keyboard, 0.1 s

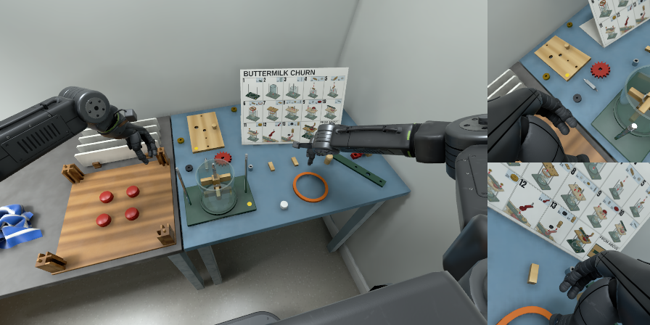R 231 623 505, -3 100 -7, 25 8 97, 26, tips 13 20 105, 20 59 106, 6 59 105, -8 34 55, -18 33 50. L -260 486 402, 27 88 -38, -3 -39 -92, 32, tips 13 -16 104, 20 -62 105, 5 -61 106, -8 -34 55, -18 -32 50. Base. Camera 738, 0 79 62, 100 0 0

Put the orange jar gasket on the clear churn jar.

R> d8 f14 w2 e1 L> x1
